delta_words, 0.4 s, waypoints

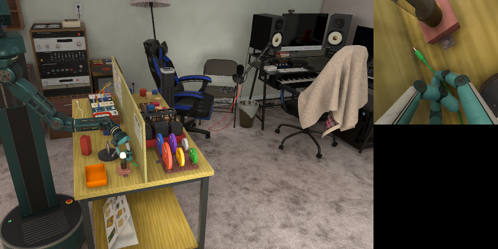R -296 957 1470, 41 85 -34, -65 53 55, 12, tips 0 29 104, 5 3 152, -7 4 151. Base. Camera 1792, 1 45 89, 100 -3 0

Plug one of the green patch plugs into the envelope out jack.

R left 16 down 3 away 25 tipaway 1 cw 2 tipleft 2 close 3t500500501i500500499m503499498 B500500500
